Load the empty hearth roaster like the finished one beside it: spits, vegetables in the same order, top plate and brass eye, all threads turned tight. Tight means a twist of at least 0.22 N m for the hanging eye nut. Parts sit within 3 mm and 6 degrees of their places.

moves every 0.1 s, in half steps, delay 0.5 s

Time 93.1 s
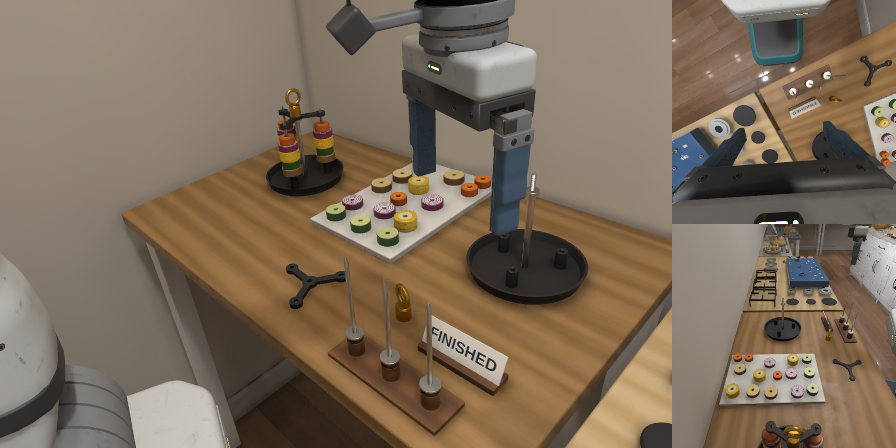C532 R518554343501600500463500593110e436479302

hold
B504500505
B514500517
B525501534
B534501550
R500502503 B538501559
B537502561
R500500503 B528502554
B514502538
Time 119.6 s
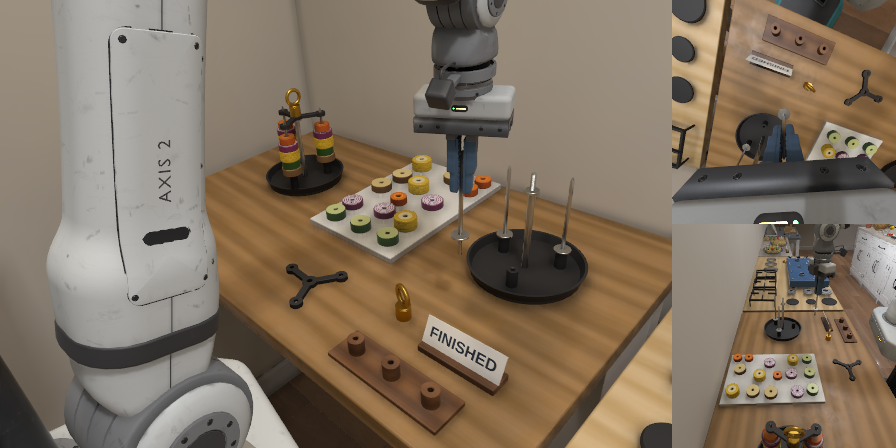C532 R531580393500600500408500539005e472483332

R507518504
R500506500
hold
hold
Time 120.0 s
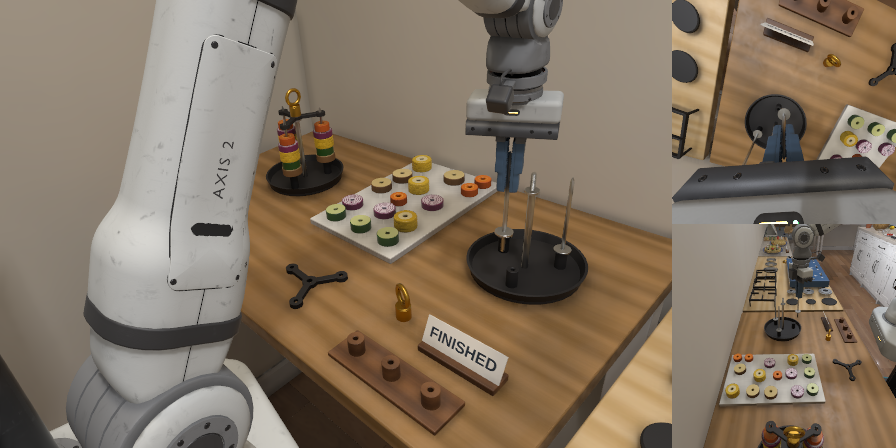C532 R549587402500600500408500539005e487491343

hold
hold
hold
hold
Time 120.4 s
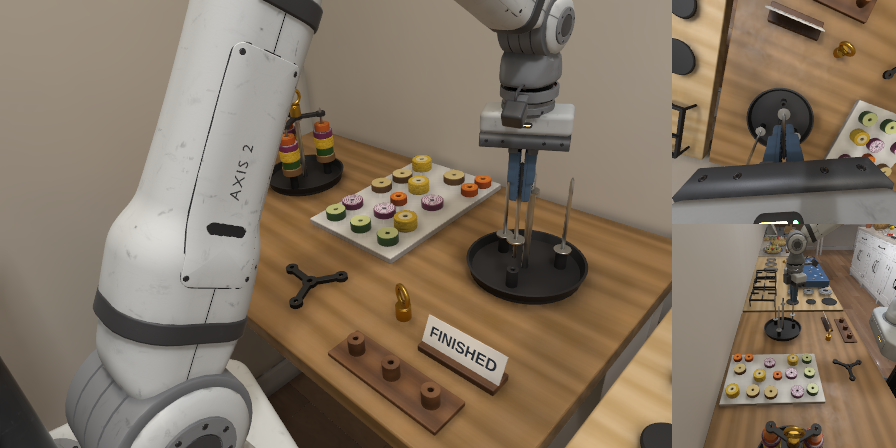C532 R552592404500600501408500539005e490493346

hold
R500502497
R498506496
R498508496
R497508494
R498510493
R498510493
R498510496
R499510499
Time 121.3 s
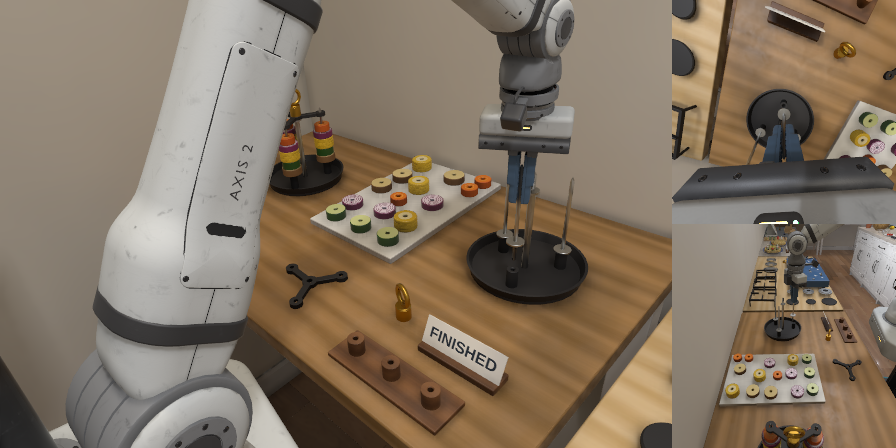C532 R552593403500600501408500539005e490493346

R500510500
R500510500
R500512500
R500512500
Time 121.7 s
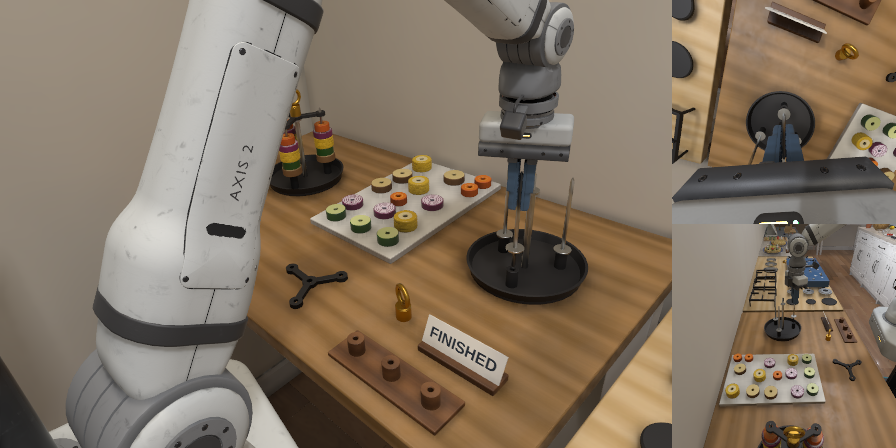C532 R552595402500600501408500539005e490493346

R500512500
R500510500
R500510500
R500510500
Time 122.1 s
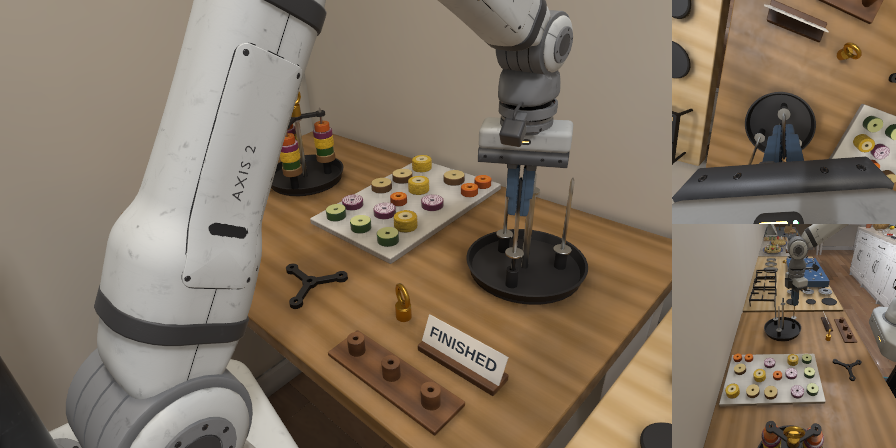C532 R552597402500600501408500539005e491494346

R500512500
R500510500
R500510500
R499510499
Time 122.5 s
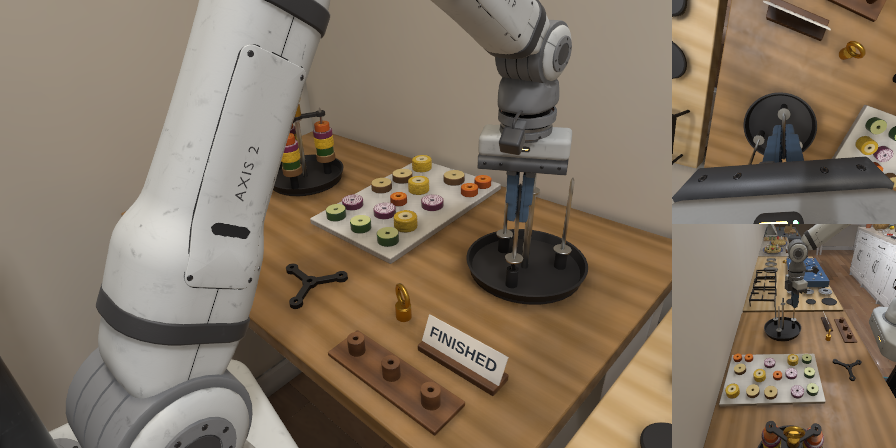C532 R552599402500600501408500539005e492494347

R499510499500500500521
hold
hold
R500500500
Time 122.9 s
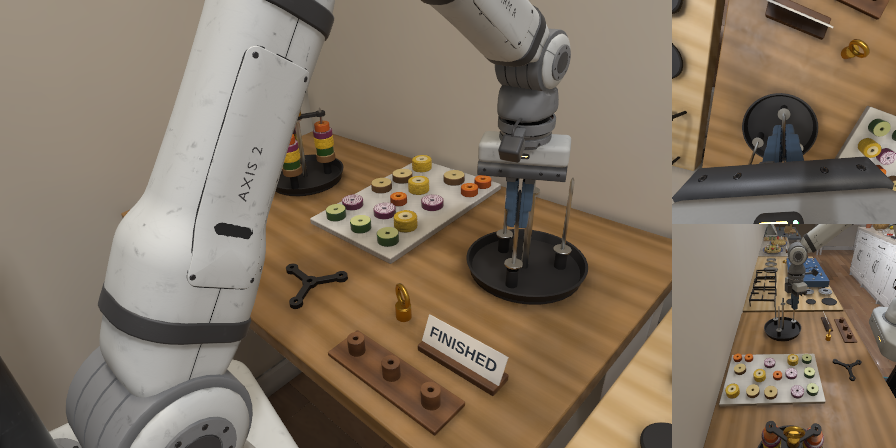C532 R552602402500600501408500539005e493495348

hold
hold
hold
hold
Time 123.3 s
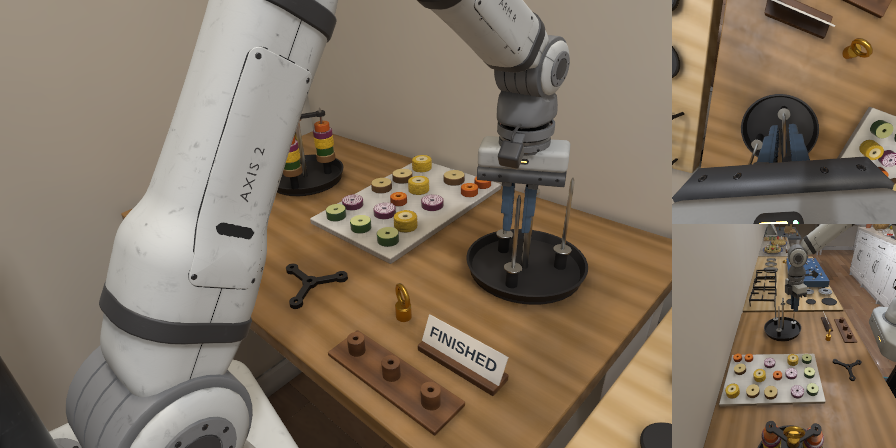C532 R552603402500600501408500539019e493495348

R500480500
R500456500
R499430501500502500500
R496414504497504500500
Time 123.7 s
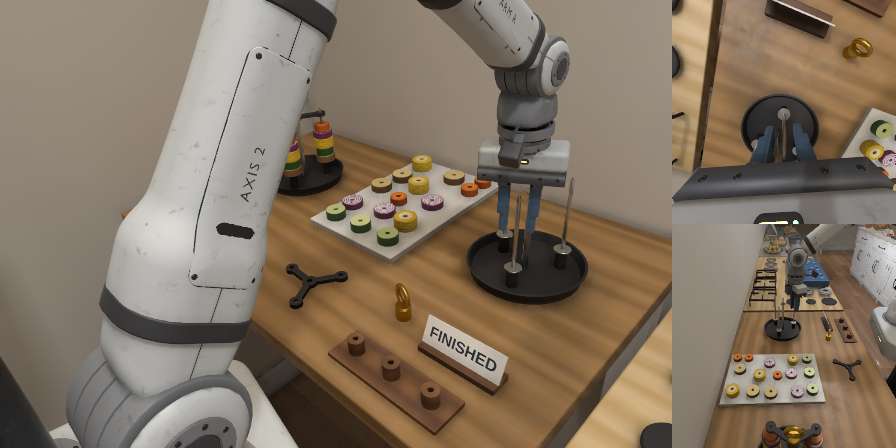C532 R552603402500600501408500539026e493495348

R490398516496512502500
R482390530492522503500
R466404553489536506500
R451432575486546509529
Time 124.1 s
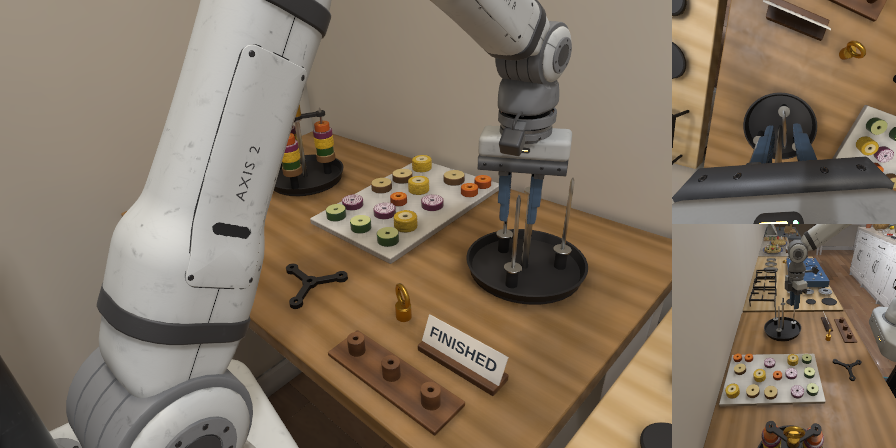C532 R552598402500600501408500539026e492494347

R441466593486548512500
R436488602488546513500
R433504607490546513500
R433512607490546513500
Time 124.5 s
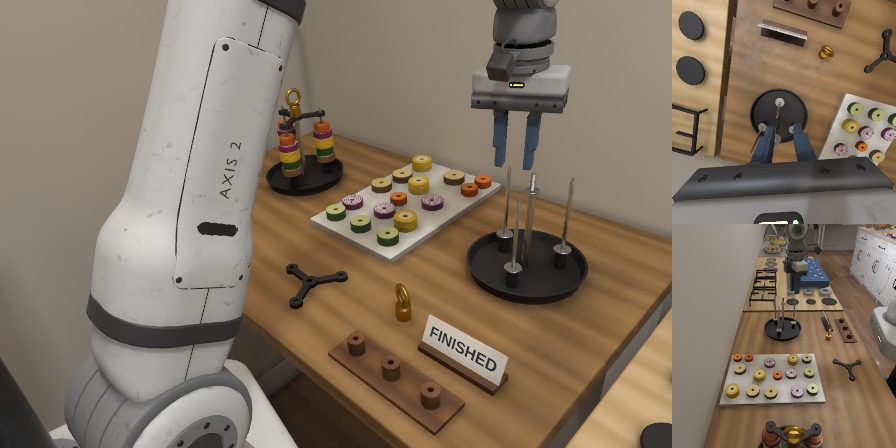C532 R549577406499600497413500550026e487491345

R434522606492546514500
R437530606493546516500
R440538603495548517500
R444546602495548517500
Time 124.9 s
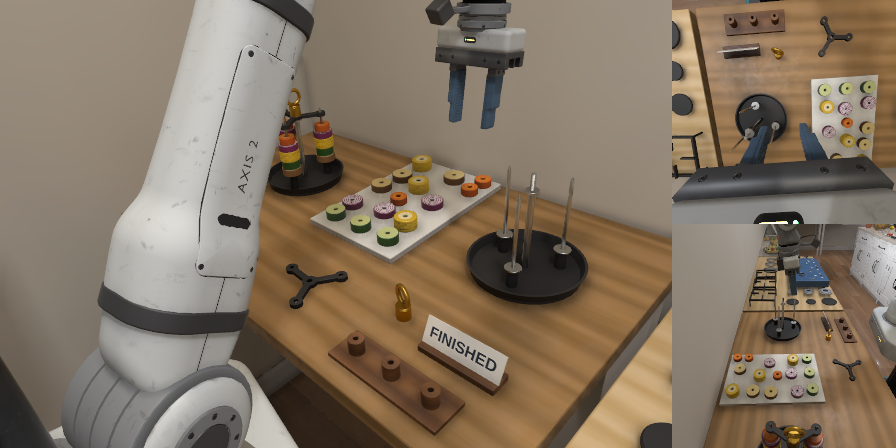C532 R537570425488599490434500575048e488496356

R450558599496550518500
R454566597499550518500
R459576591500548517500
R464582587502546518500
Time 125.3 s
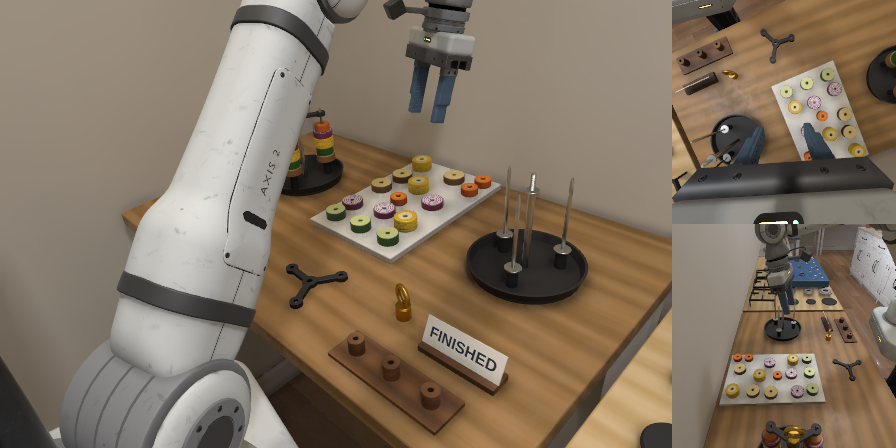C532 R523574447475596490462500593055e490508371

R469592584503542517500
R475598578505536513500
R482596565504524507500
R487586551503514503500
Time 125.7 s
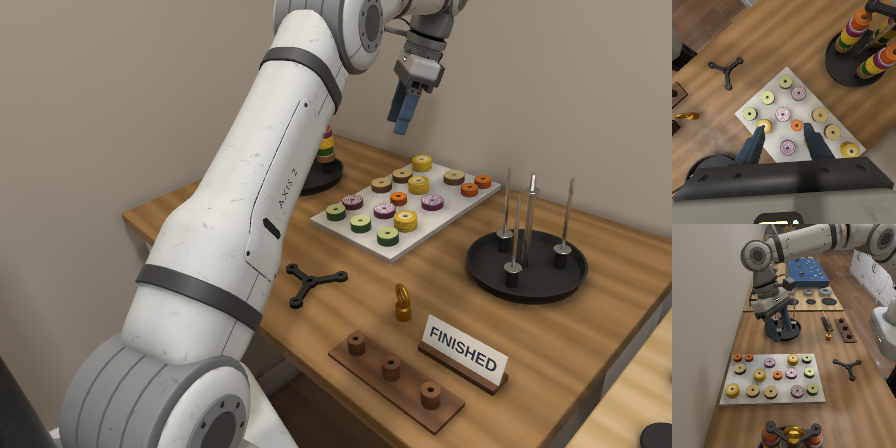C532 R512588469460591500500500600055e493527387

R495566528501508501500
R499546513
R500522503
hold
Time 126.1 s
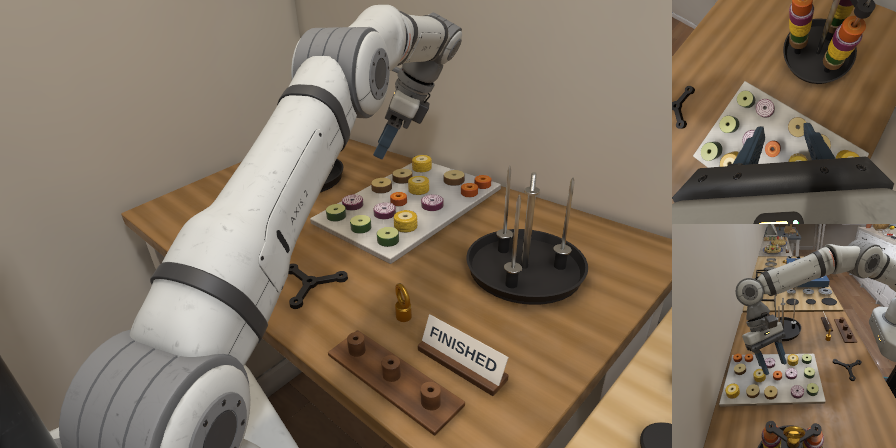C532 R507605483453587511523500597055e494539393

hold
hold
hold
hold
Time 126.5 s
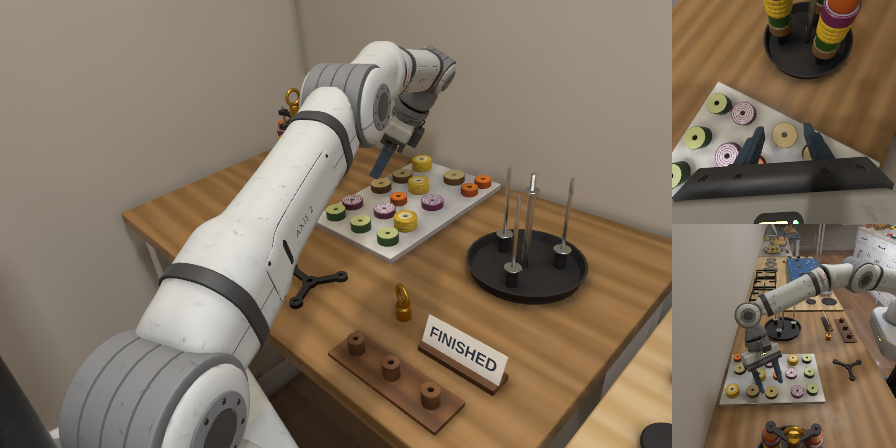C532 R506617489452587514527500596055e494551398

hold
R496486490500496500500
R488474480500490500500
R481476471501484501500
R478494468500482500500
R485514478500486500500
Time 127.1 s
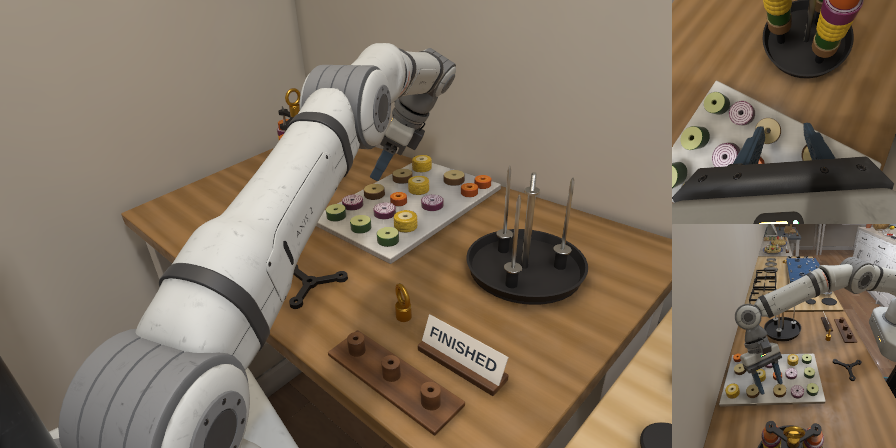C532 R506618489452587514527500596055e494551398

R494522489500492500500
R498518496500496500500
hold
hold
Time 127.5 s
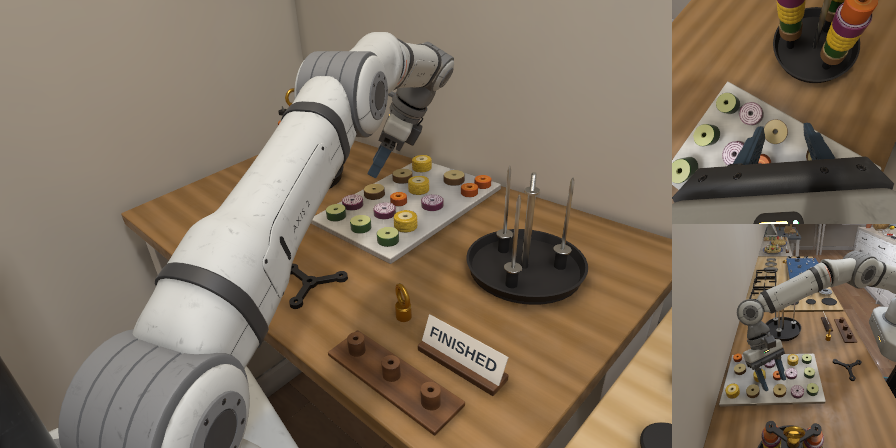C532 R504614486451587511521499598055e493545397

hold
hold
hold
hold
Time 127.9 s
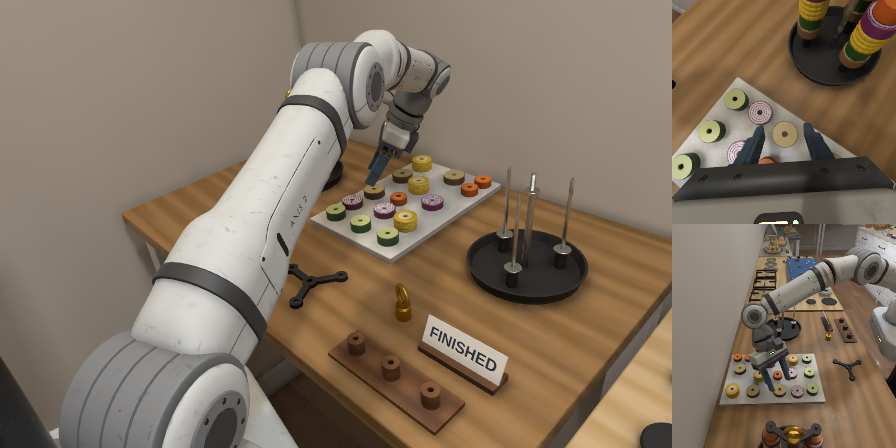C532 R502617483451587508514499599055e493543396

R500520500
R499538501500500500496
R499544501
R499532501
R500518500500500500496
R500508500
